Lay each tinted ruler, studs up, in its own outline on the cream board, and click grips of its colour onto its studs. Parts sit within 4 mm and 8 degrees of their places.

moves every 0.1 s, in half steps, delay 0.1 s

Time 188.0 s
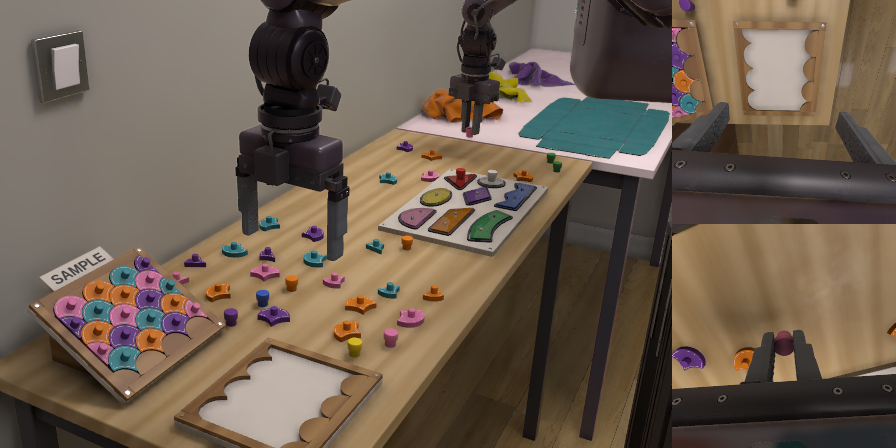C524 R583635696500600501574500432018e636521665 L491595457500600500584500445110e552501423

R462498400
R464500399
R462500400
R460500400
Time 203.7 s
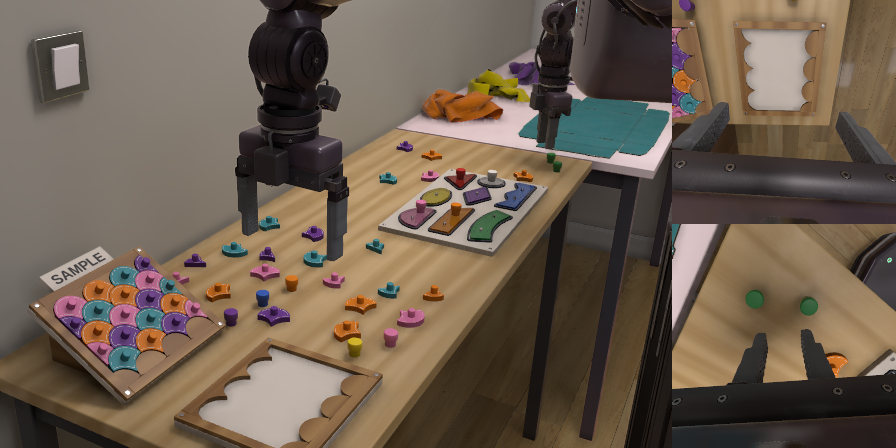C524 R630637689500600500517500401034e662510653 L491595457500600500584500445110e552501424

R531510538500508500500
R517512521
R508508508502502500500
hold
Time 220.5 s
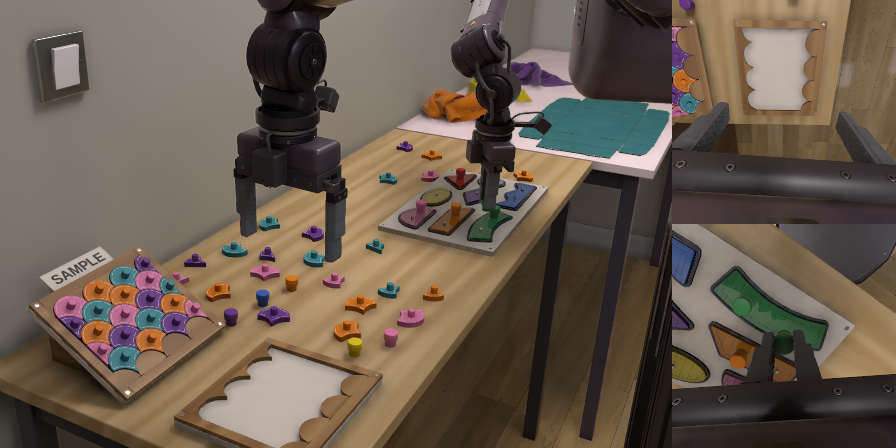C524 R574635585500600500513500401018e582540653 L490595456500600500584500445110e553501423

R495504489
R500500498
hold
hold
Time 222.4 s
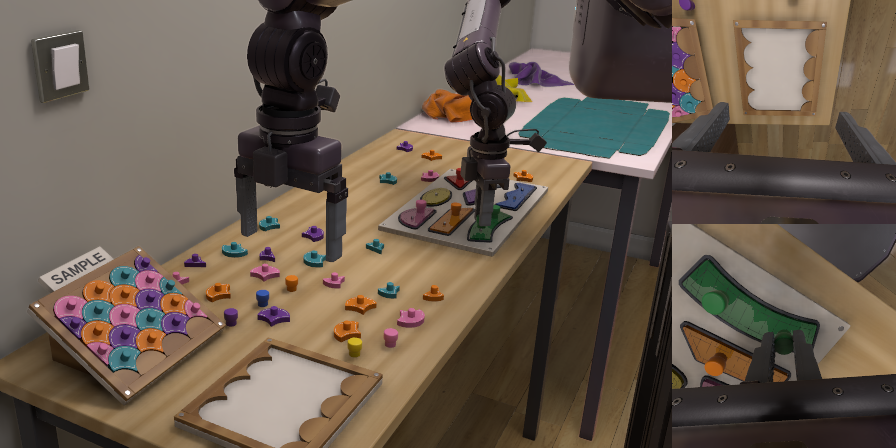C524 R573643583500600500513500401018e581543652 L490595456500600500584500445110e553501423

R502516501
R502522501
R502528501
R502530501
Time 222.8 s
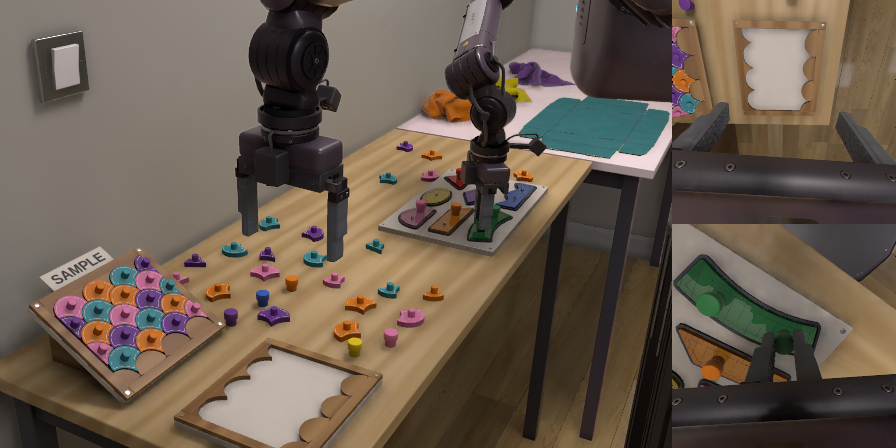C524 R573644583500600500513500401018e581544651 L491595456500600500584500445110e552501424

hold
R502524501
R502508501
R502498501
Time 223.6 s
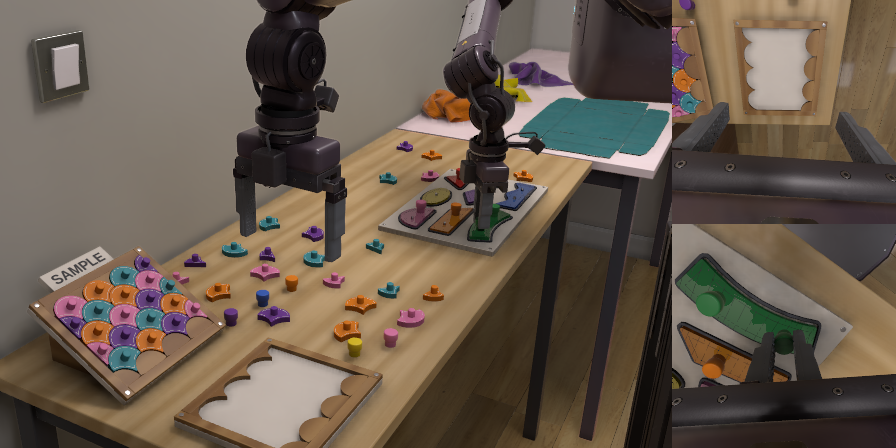C524 R572643583500600500513500401018e581544652 L490595456500600500584500445110e553501423

hold
hold
R502504500
R502508501500500500516
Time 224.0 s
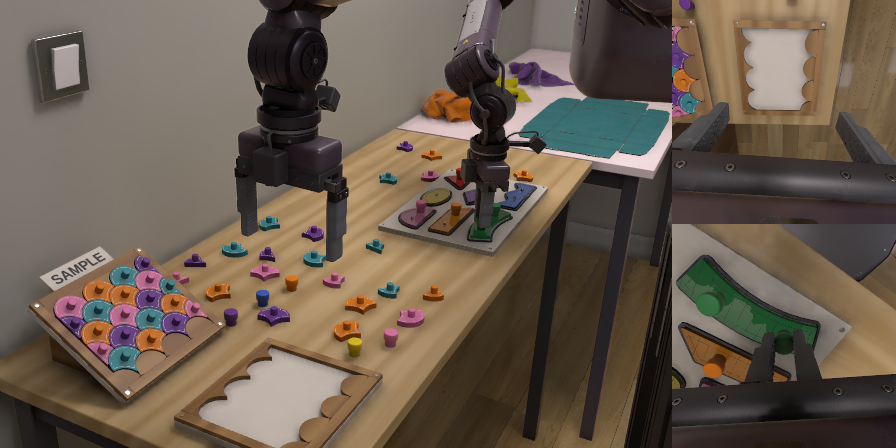C524 R572643583500600500513500401018e581544652 L490595456500600500584500445110e553501423

R502506501
R502502501
hold
hold
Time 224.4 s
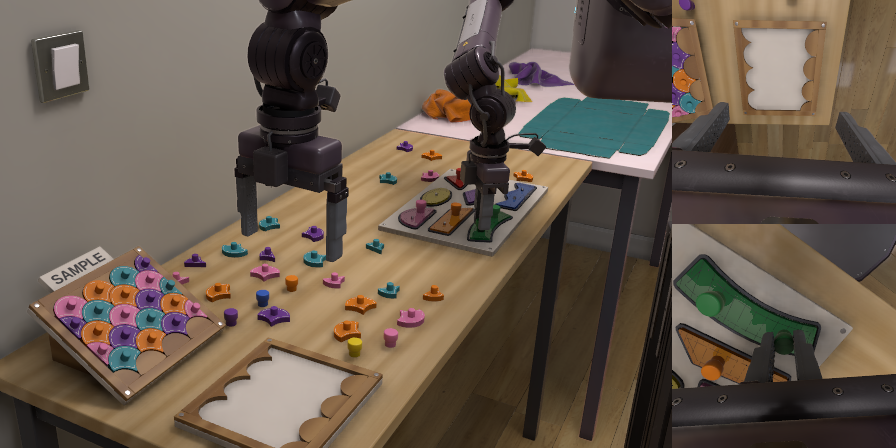C524 R573644583500600500513500401032e581544652 L491595456500600500584500445110e553501423

hold
hold
hold
R502484501
R502468501
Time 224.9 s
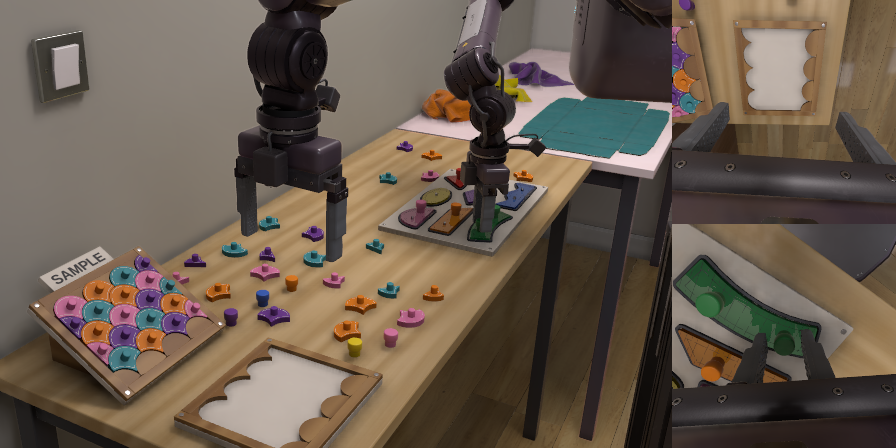C524 R573643583500600500513500401034e581544652 L490595456500600500584500445110e553501423

R502456500
R502452501e490474502
R502460501
R502474501
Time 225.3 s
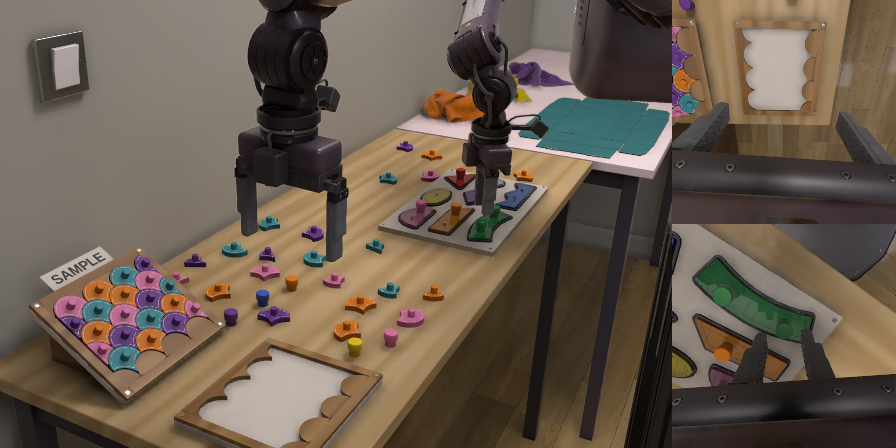C524 R573633583500600500513500401034e580539653 L490595456500600500584500445110e553501423

R502488501
R502496501
hold
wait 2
B503506501
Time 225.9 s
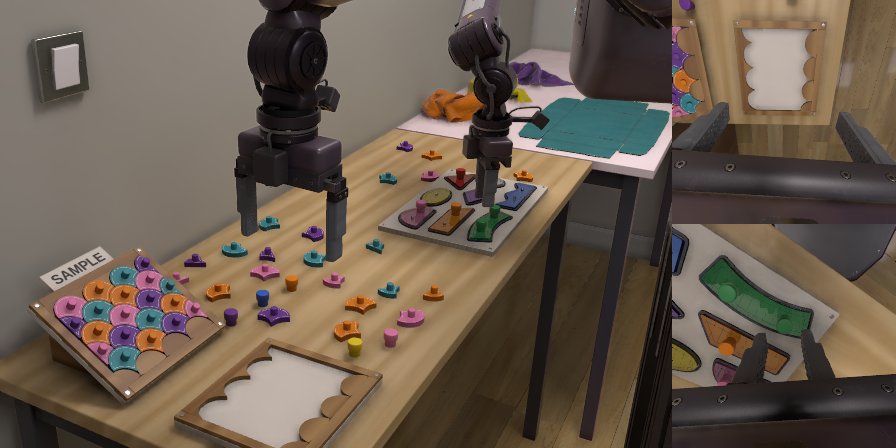C524 R573632584500600500513500401034e580538653 L490595456500600500584500445110e553501423

B508516504
B514528507
B519538510
B522546513
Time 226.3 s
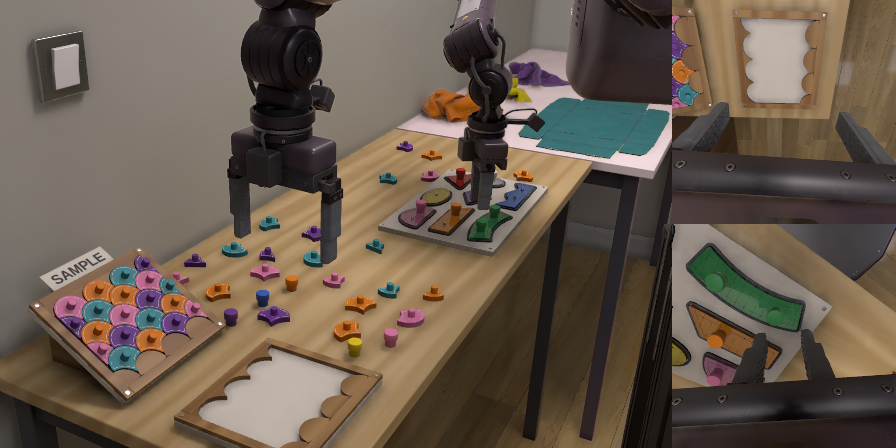C524 R567632576500600499514499401034e570538642 L486594448500600500585500447110e547501413

B525551514
B526554514
B526554514
B525552514
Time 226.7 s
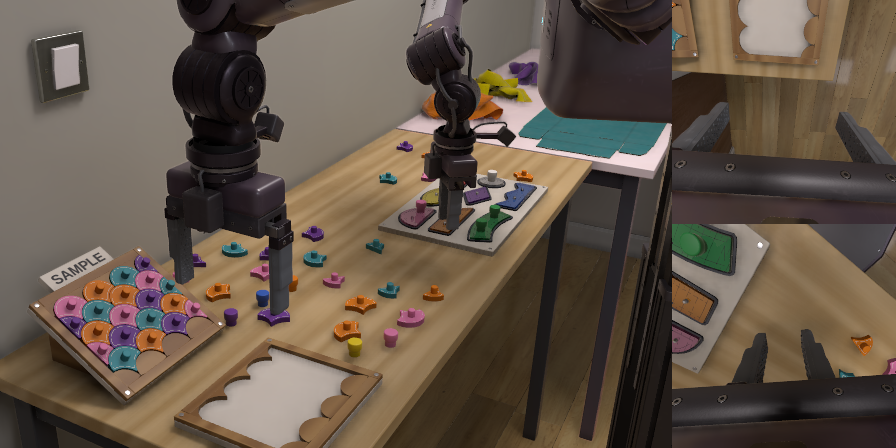C524 R548632552500600500519500402034e549538619 L474595420500600500587500450110e537501388

B523547513
B520540511
B516531509
B511521506
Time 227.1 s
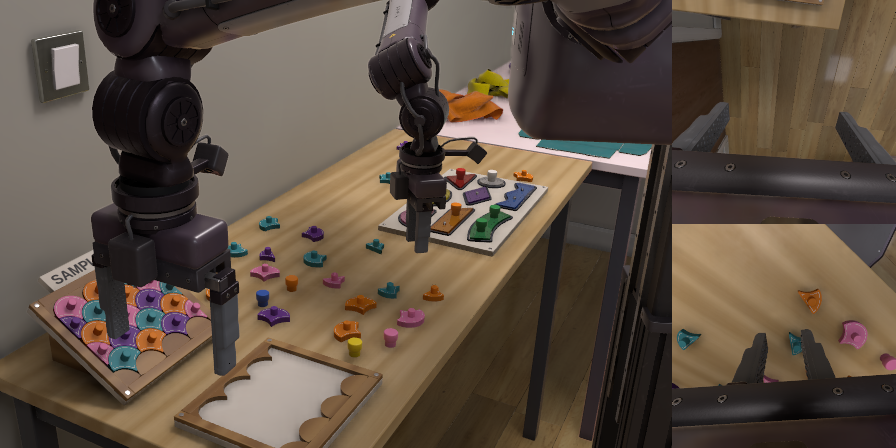C524 R533632530500600500523500403034e534538600 L464595395500600501589500454110e529501369

B505510503
hold
hold
R502500501
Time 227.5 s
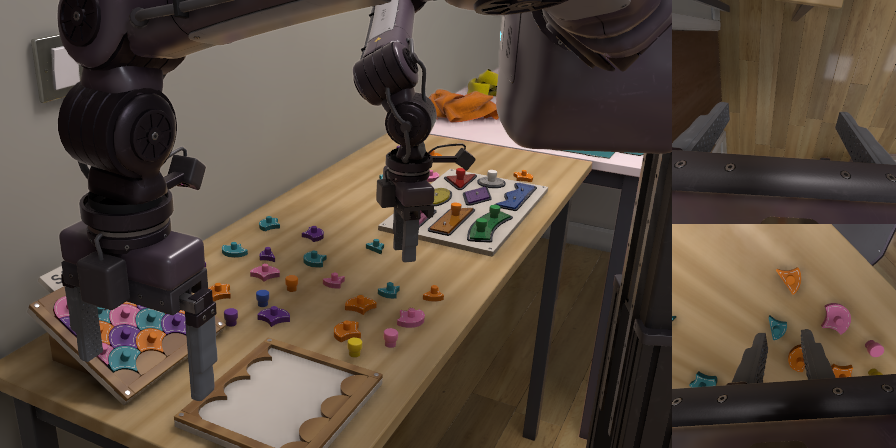C524 R532632528500600500523500403034e532538598 L463594393500600500589500454110e529501366

hold
hold
hold
hold
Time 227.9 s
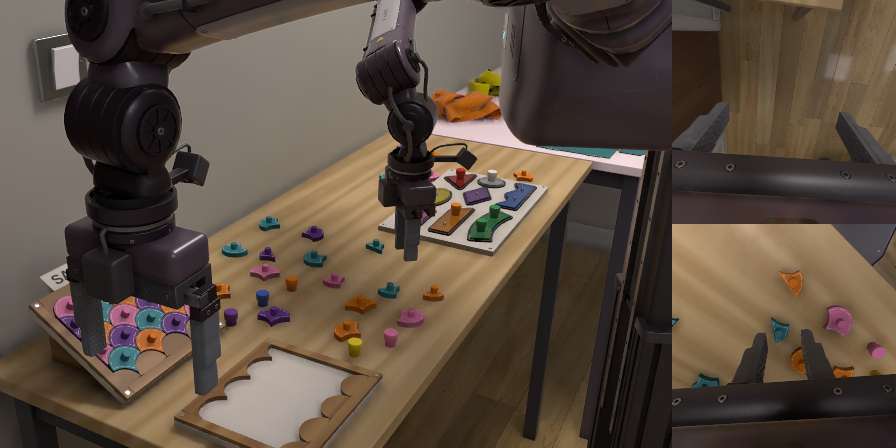C524 R532632528500600500523500403034e532538597 L463595393500600500589500454110e528501366

hold
hold
R498500484500496500500
R493504461500492500500
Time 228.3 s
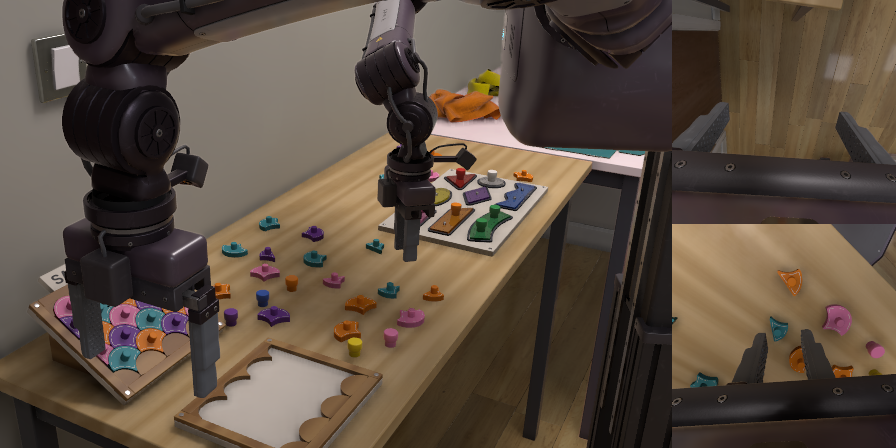C524 R532632527500600500523500403034e530539596 L463595393500600500589500454110e528501366

R487506435500488500500
R484510415500484500500e432522411
R484514405500482500500e424504394
R484516405500482502500e436502394
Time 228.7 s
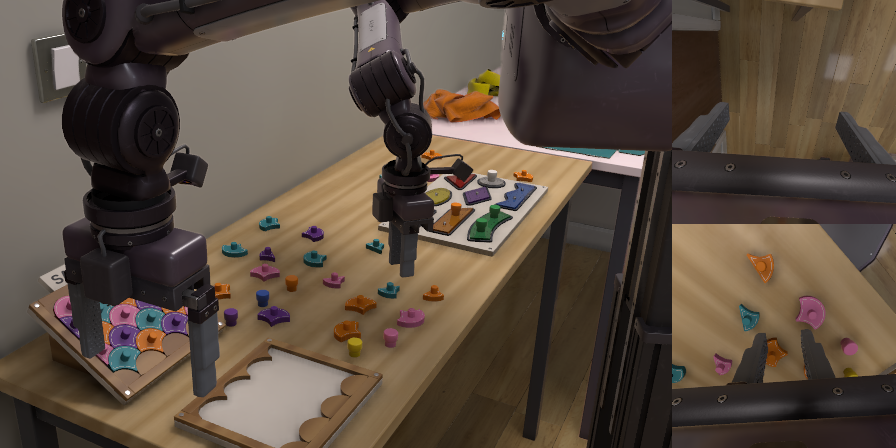C524 R528634512501600500534500406034e516542577 L463595393500600500589500454110e528501366

R484518415499484502500e460512409
R488520433498486500500
R494516456500490500500
R498512476500494500500
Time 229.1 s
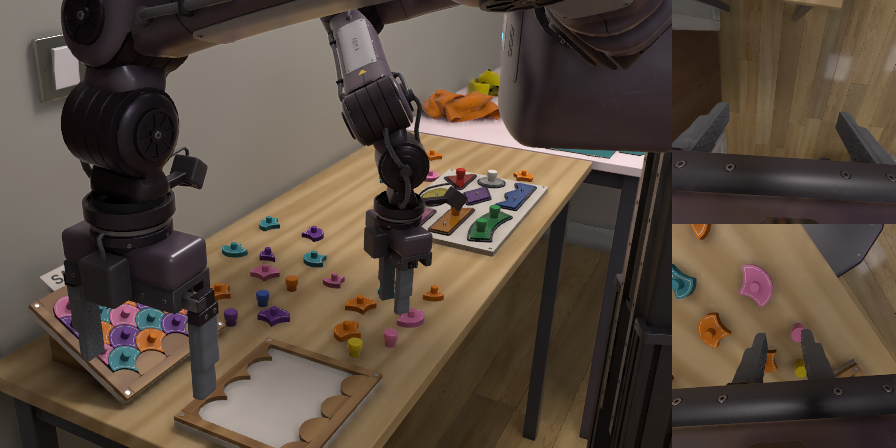C524 R525638494500600500544500410034e509546561 L463595392500600500589500454110e528501366

R500506490
hold
hold
R502514500
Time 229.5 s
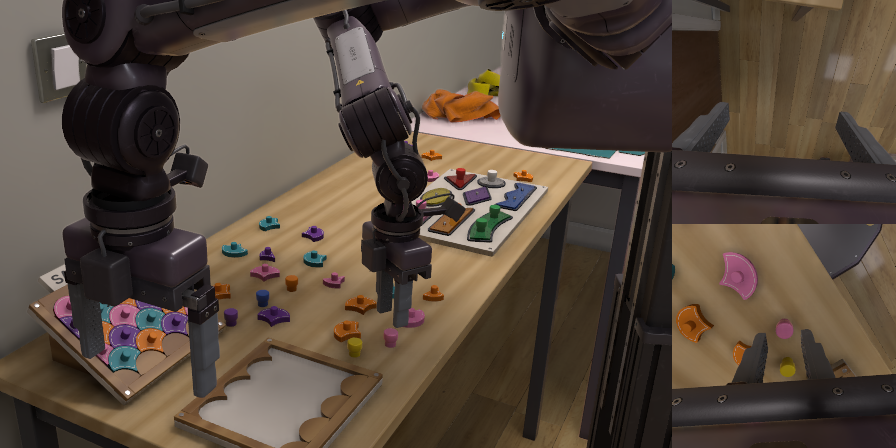C524 R524640492500600500546500411034e509546559 L463595393500600500589500454110e528501366

R500528500
R502532501498498500500
R502530501
R502522501
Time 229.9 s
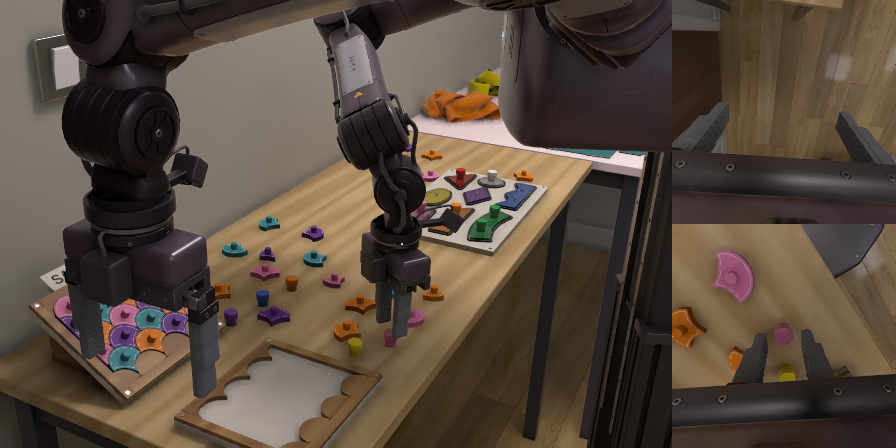C524 R524646492500600500546500411034e511550559 L463595393500600500589500454110e528501366

R502514501
hold
hold
R502498501500500500466
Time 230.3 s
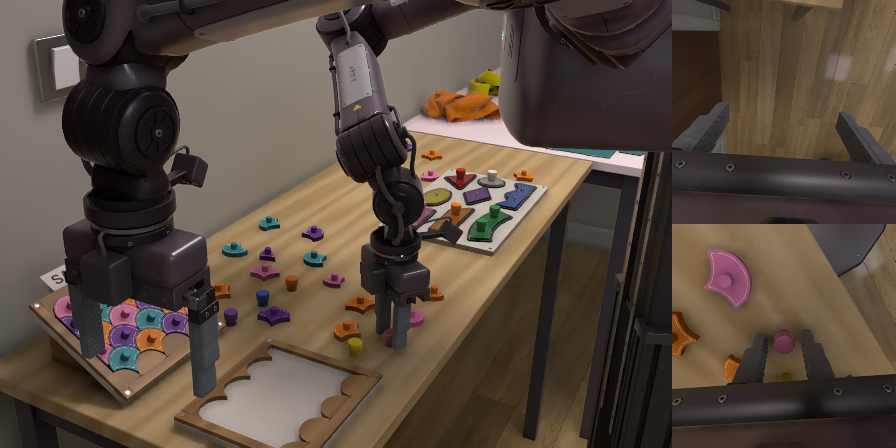C524 R524648492500600500546500411034e511551559 L463595393500600500589500454110e528501366

hold
hold
hold
hold
hold
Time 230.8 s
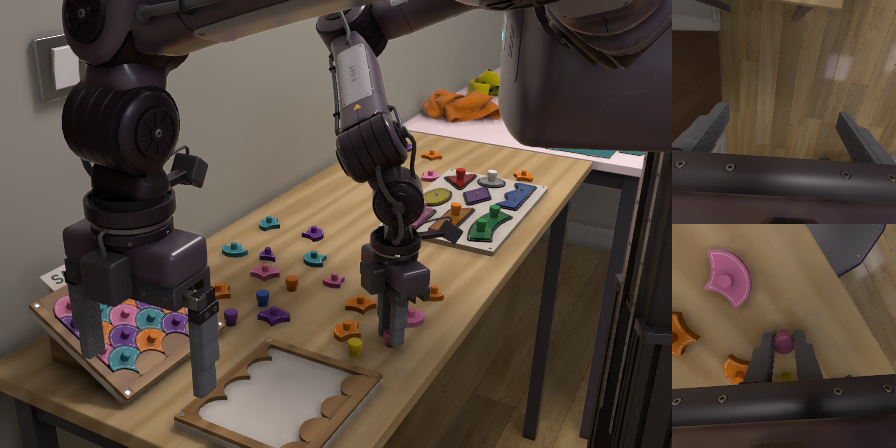C524 R524648492500600500546500411019e511551559 L463595393500600500589500454110e528501366

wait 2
R502482501
R503464505
R505448521e493468522
R508442543e497458542
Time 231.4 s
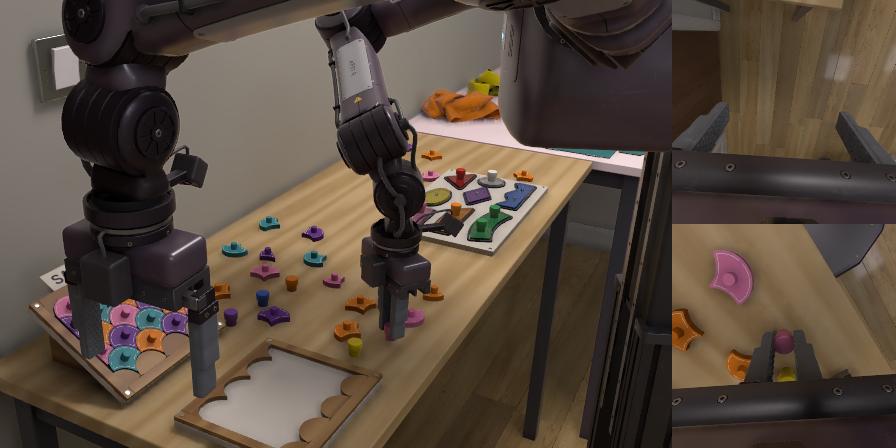C524 R525643492500600500547500411019e510547561 L463595393500600500589500454110e528501366

R513456573
R518476594
R520492602
R520498604
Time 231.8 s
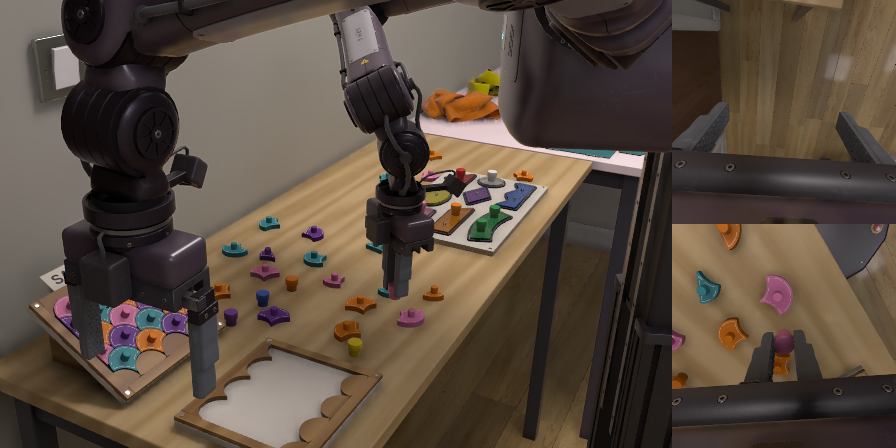C524 R527635509500600499546500411019e517540581 L463595393500600500589500454110e528501366

R518500603e572470598
R518500603e583464594
R520500602e599464590
R520500602e613466578
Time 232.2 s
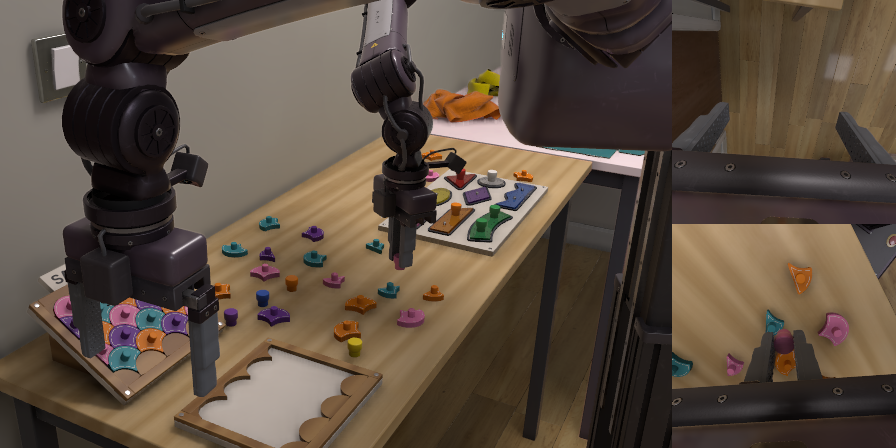C524 R531635535500600499546500411019e536533602 L463595393500600500589500454110e528501366

R518500605
R518500603
R520500602
R518500605
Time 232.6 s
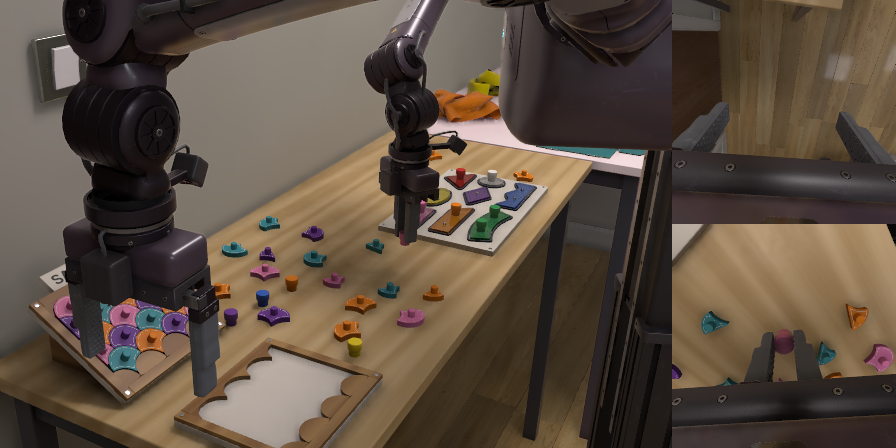C524 R535635557500600499546499411019e565526614 L463595393500600500589500454110e528501366

R518500605
R518500603
R517500601
R518502596
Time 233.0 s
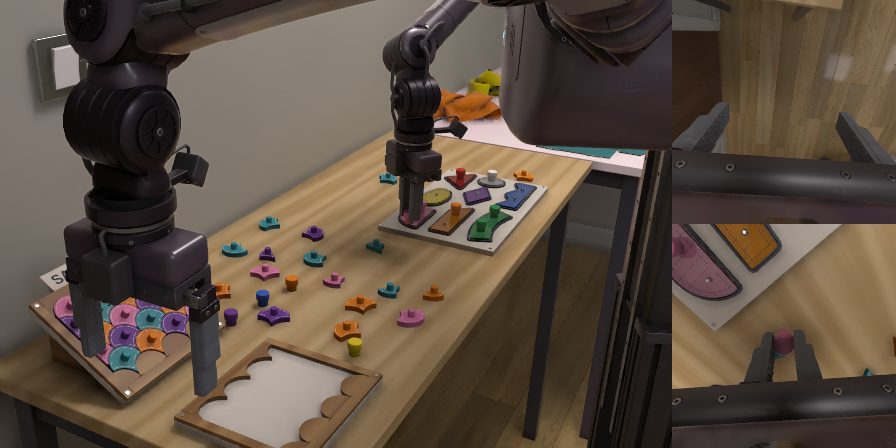C524 R538635577500600499546499411019e590522615 L463595393500600500589500454110e528501366

R515502583
R512502567
R508504545
R506506527
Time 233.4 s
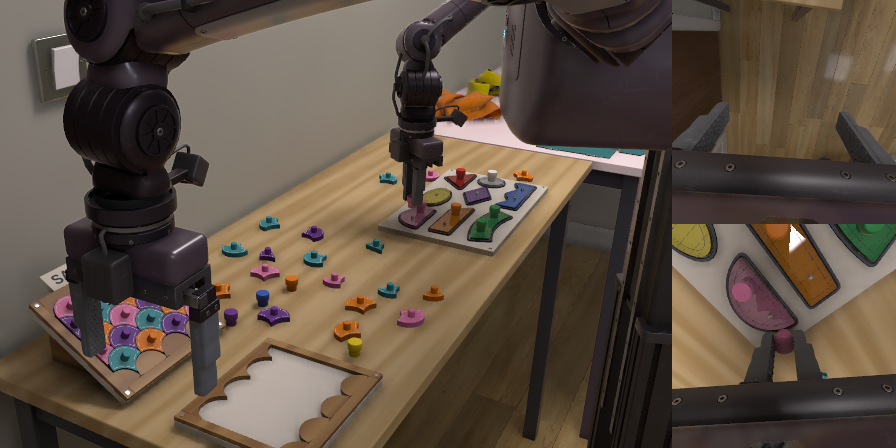C524 R541636595500600499546499411019e597520613 L463595393500600500589500454110e528501366

R505504513
hold
hold
hold
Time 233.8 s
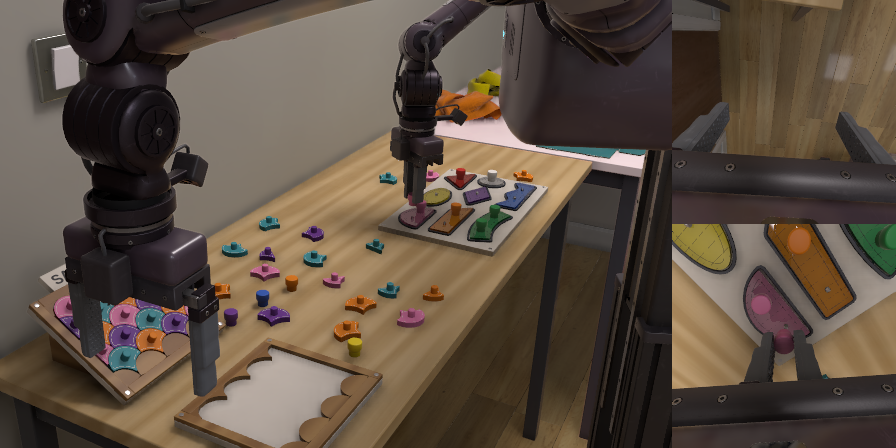C524 R542637597500600500546500411019e598520613 L463595393500600500589500454110e528501366

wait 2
R499498496
hold
R501498498
hold
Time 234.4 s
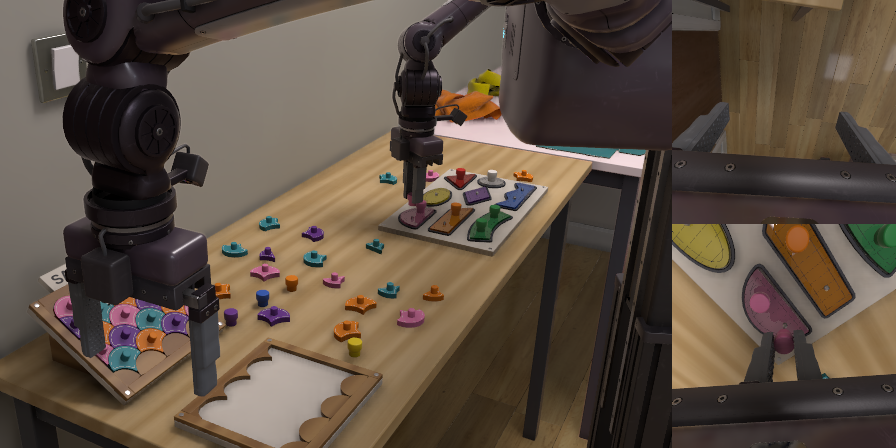C524 R541636596500600500546500411019e598520613 L463595393500600500589500454110e528501366

hold
R503514497
R503528497
R502528500
R502522500
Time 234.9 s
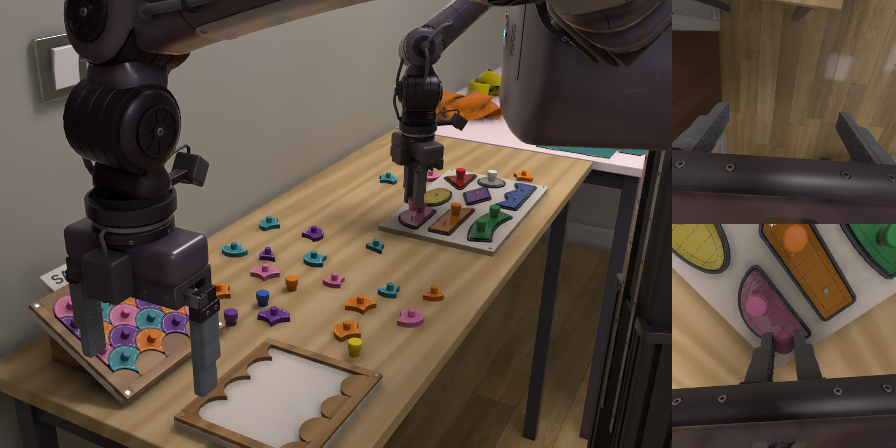C524 R542640596500600500546500411019e594521614 L463595393500600500589500454110e528501366

R502516500
R502514500
R504516499
R504520499
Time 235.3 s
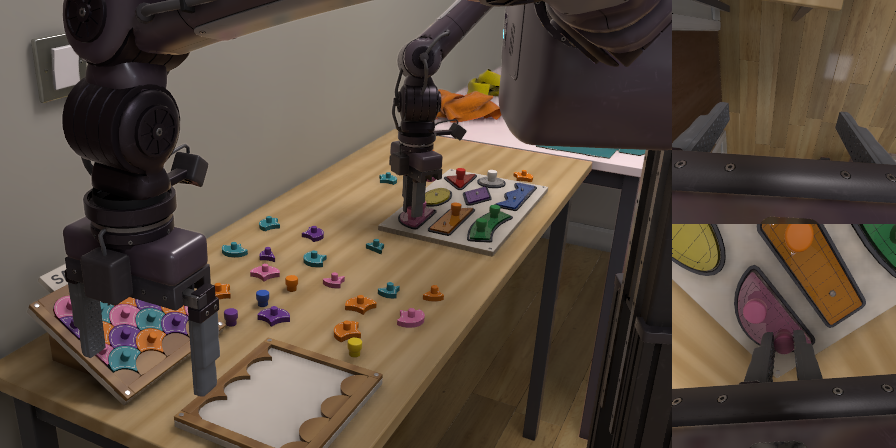C524 R541644596500600500546500411019e592521614 L463595393500600500589500454110e528501366

R504526499
R504530499
R504532499
R504530499
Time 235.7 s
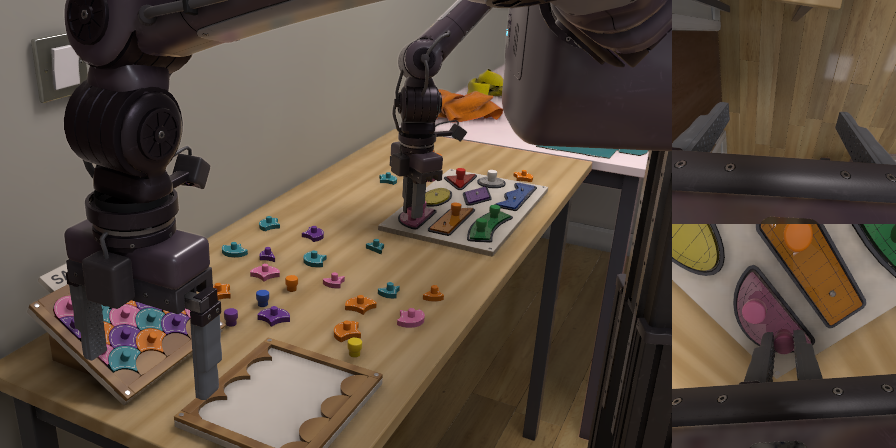C524 R541644596500600501546501411019e591521614 L464595392500600501589500454110e528501367

R504516499
R504502499
R504496499
R504494499
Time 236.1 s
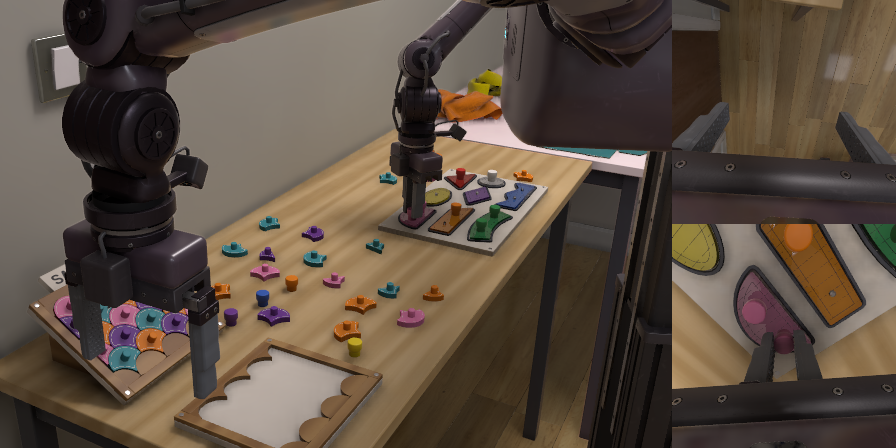C524 R541644596500600500546500411019e592521614 L463595393500600500589500454110e528501367

hold
R501494498
hold
hold
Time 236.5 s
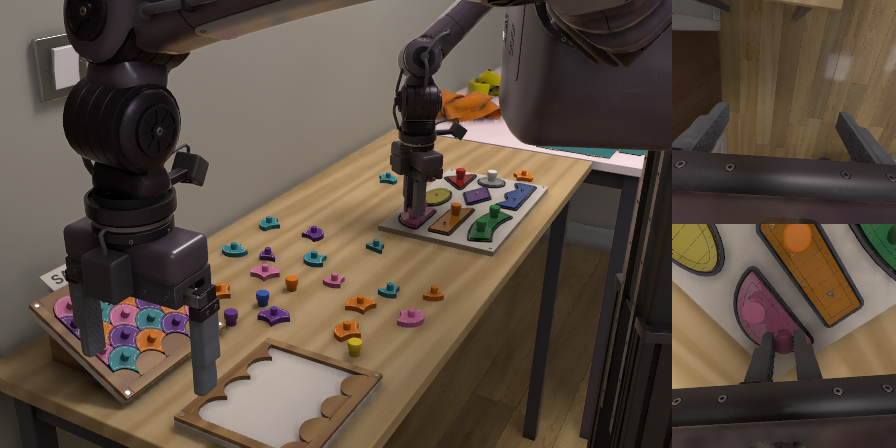C524 R542643596500600500546500411019e592521614 L463595393500600500589500454110e528501366

hold
hold
R502500500
R504504499
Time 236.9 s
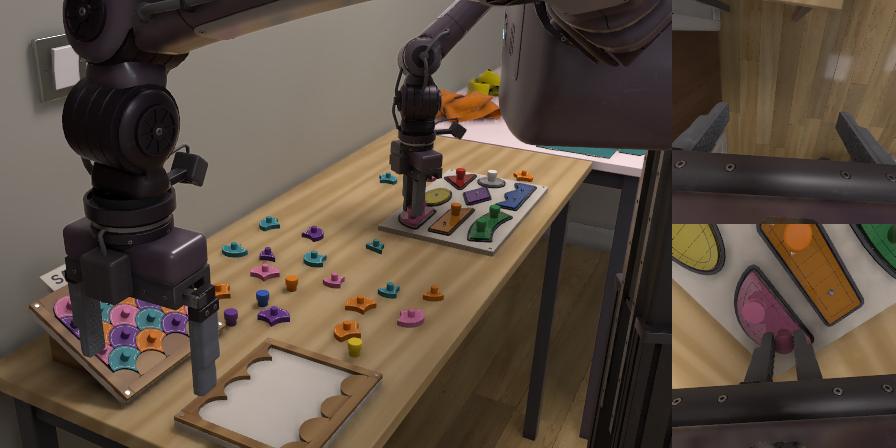C524 R541643596500600500546500411019e592521614 L463595393500600500589500454110e528501366

R504508499500500500515
hold
hold
hold
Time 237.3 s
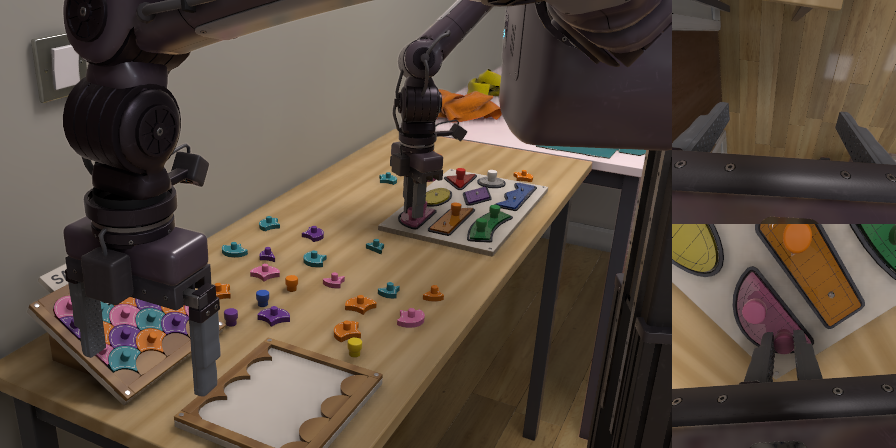C524 R542644596500600500546500411029e591521614 L463595393500600500589500454110e528501366

hold
hold
R502482500500500500497
R497466497
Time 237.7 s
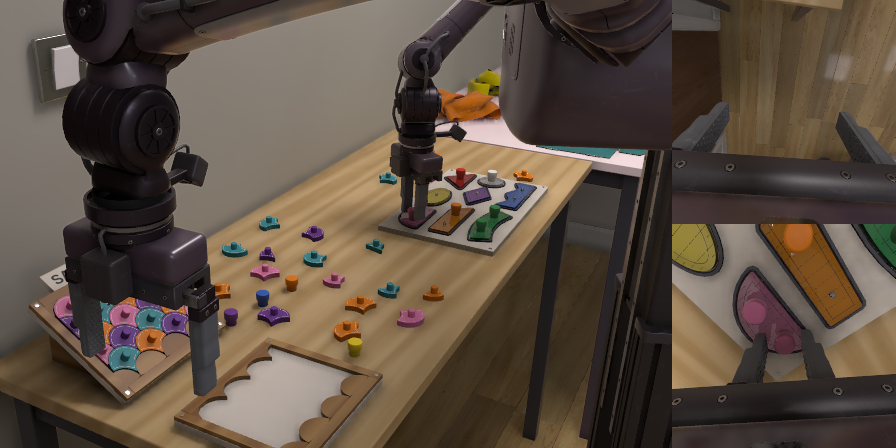C524 R542644596500600499546499411034e593521614 L463595393500600500589500454110e528501366

R471464482
R445470466500500502500
R426482454499500504500
R416494448494500510500
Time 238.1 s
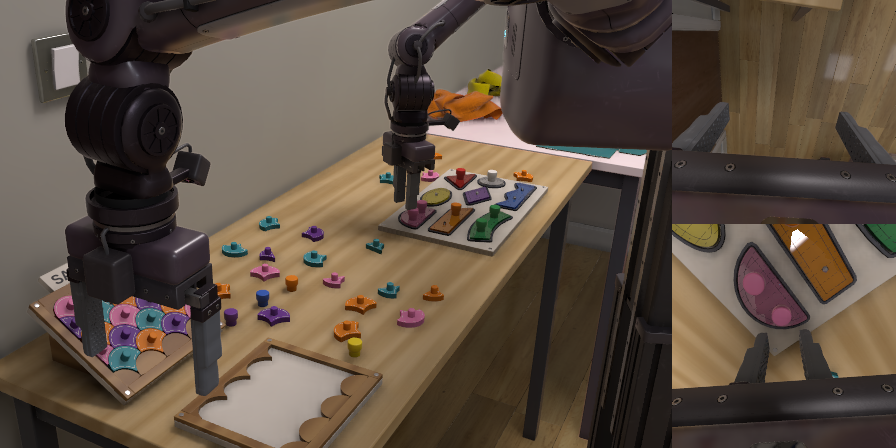C524 R533637591499600500546500411031e586522615 L463595393500600500589500454110e528501367

R414498446493500514500
R416498448493500514500
R416498448491500514500
R415498446491500516500
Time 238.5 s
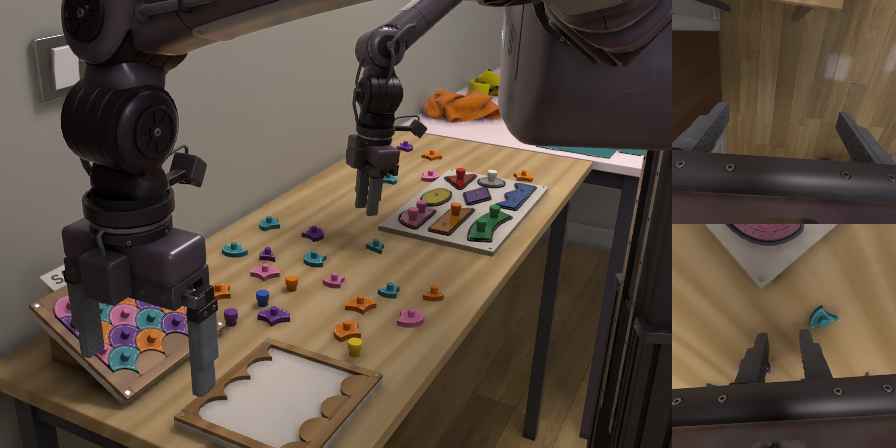C524 R513636579489599494546500411031e572525615 L463595393500600500589500454110e528501366

R415498446493500516500
R414498448493500516500
R414498448491498514500
R414498448491498514500e434514481
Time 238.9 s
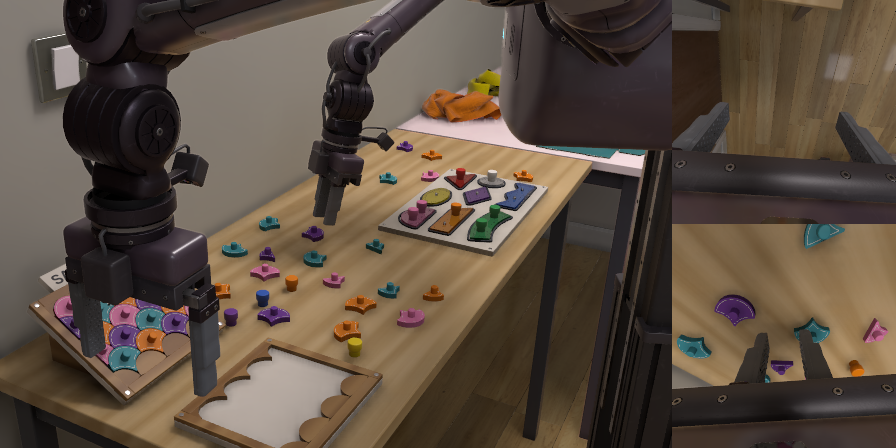C524 R494636567478597488547500411031e559529613 L463595393500600500589500454110e528501366

R416498448493500516500e435512478
R416498448493500516500e439514475
R416498448491500516500e442518472
R416498448491500516500e443522468
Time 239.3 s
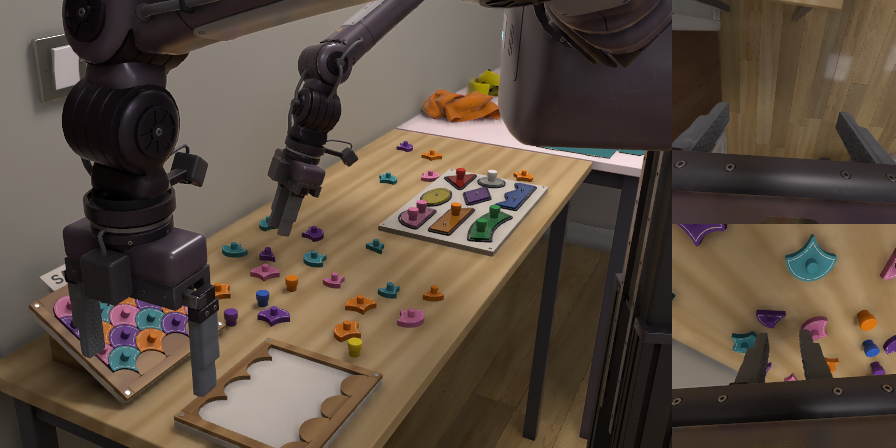C524 R474636556468593483547500412031e545532608 L463595393500600500589500454110e528501366

R416498448491500514500e445520466
R414498448493500514500e444520462
R414498450494500512500e440520454
R416498450496500509500
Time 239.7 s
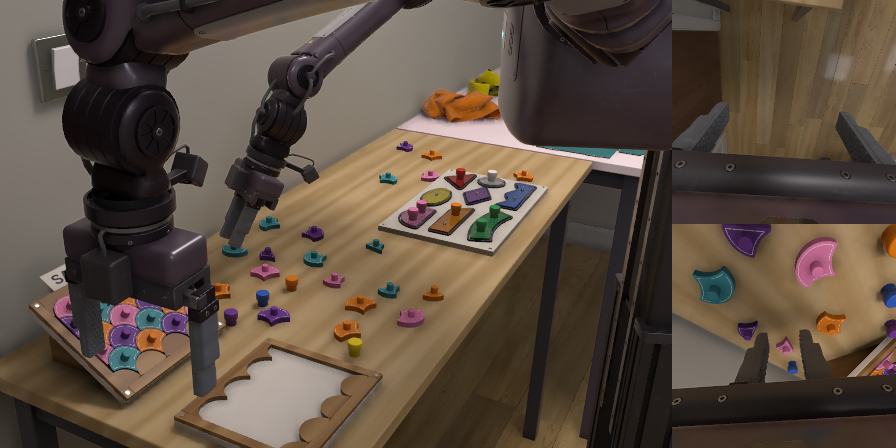C524 R455637544458588477547500412031e533536599 L463595393500600500589500454110e528501366

R418498449
R423502450
R433504458
R447506467
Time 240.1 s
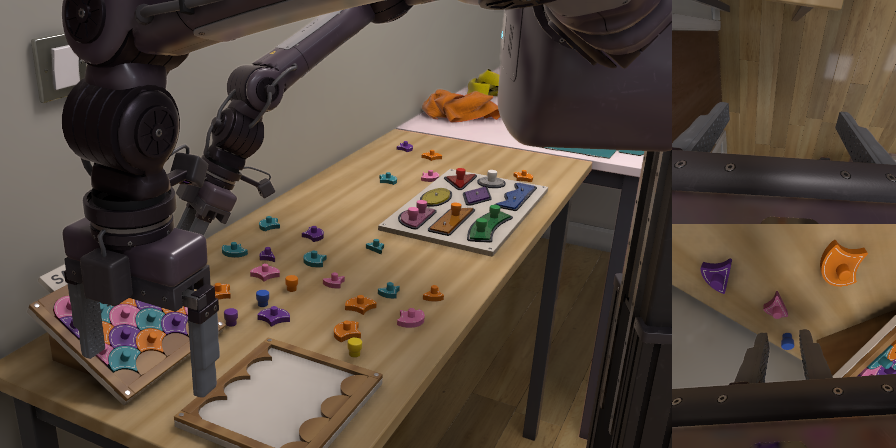C524 R436637533456586476547500412031e521540586 L463595393500600500589500454110e529501366

R466510479
R483510490
R496506499
R500500502
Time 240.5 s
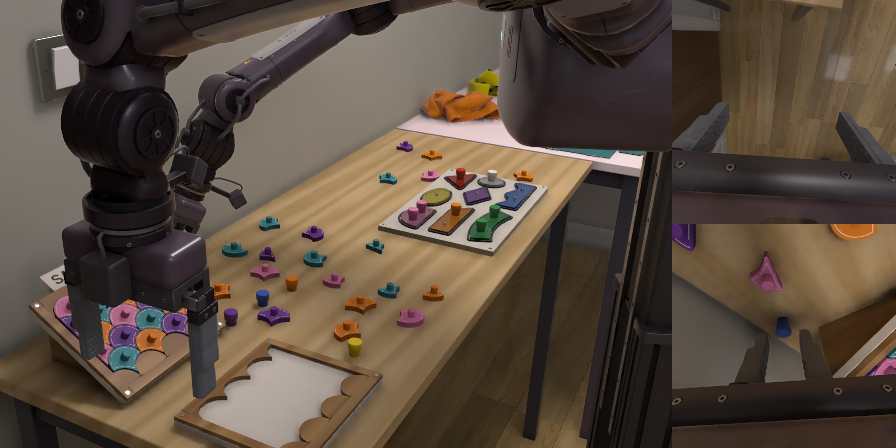C524 R429640528456586476547500412031e517543580 L463595393500600500589500454110e529501366

hold
hold
hold
hold
R503498503
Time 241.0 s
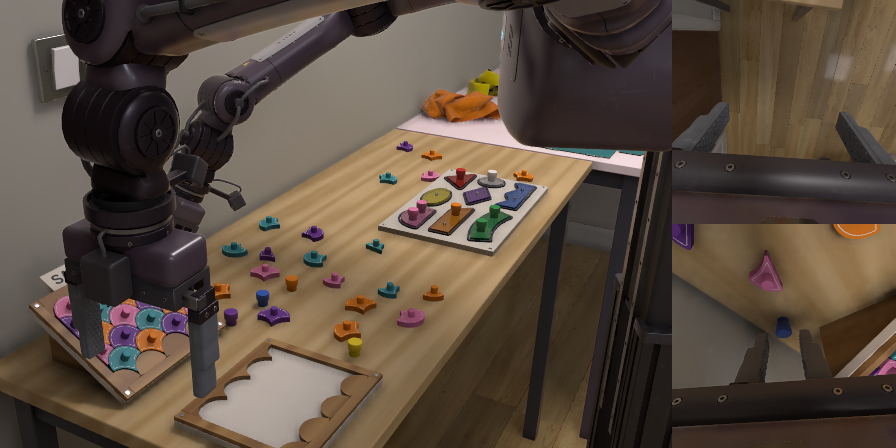C524 R429640528456586476547500412031e517543580 L463595393500600500589500454110e529501366

R503498505
hold
hold
hold
R490502494
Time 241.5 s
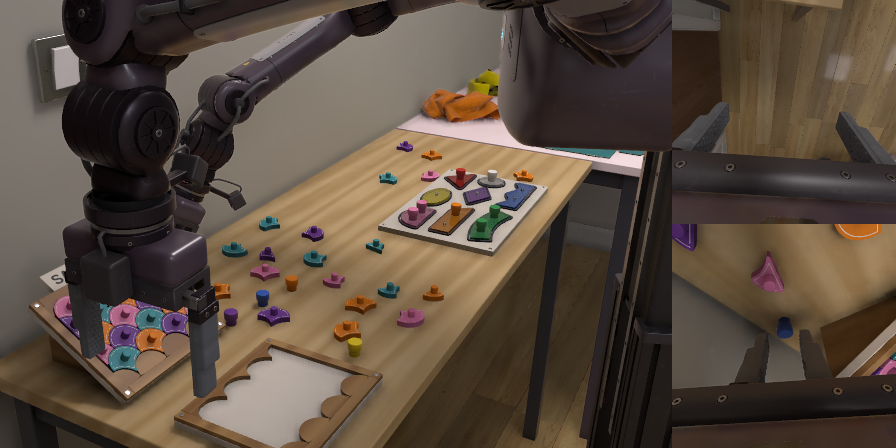C524 R429640529455586476547500412031e517542580 L463595393500600500589500454110e529501366

R478506487
R476516487e479510456
R481526490e484514457
R491528496e490518465
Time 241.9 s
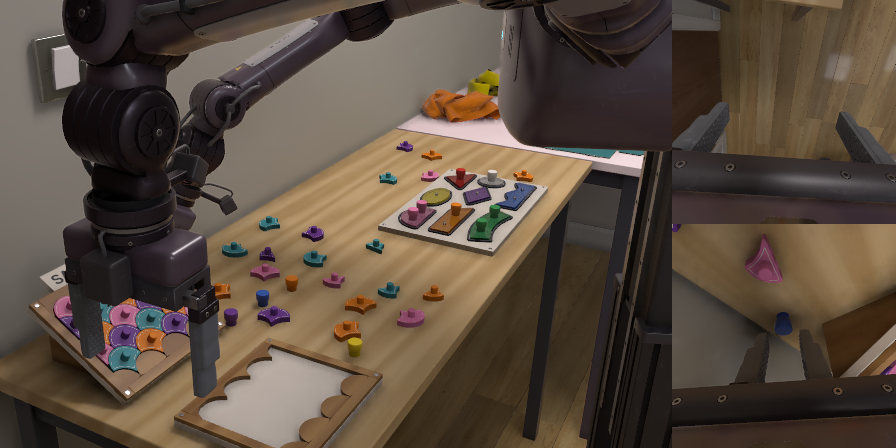C524 R425642526456586476547500412031e514545572 L463595393500600500589500454110e529501366

R500524500
R505518503
R504512501498498500500
hold
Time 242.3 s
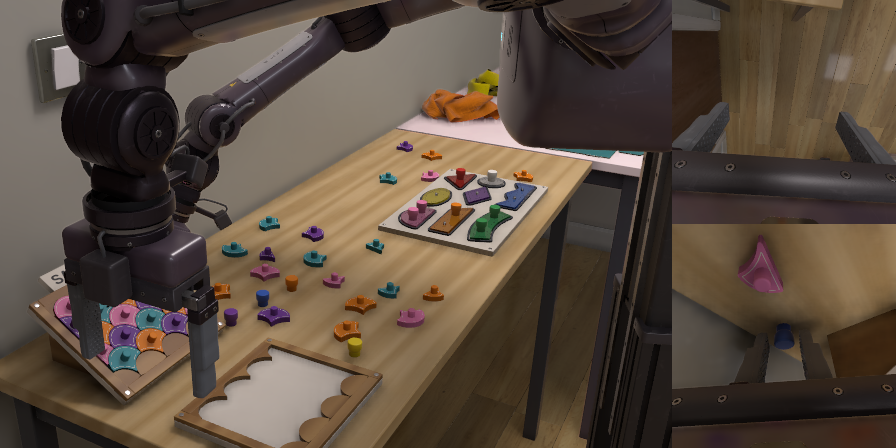C524 R424648526456586476547500412031e513547570 L463595393500600500589500454110e529501366

R502500501
hold
R504498501500500500469
hold
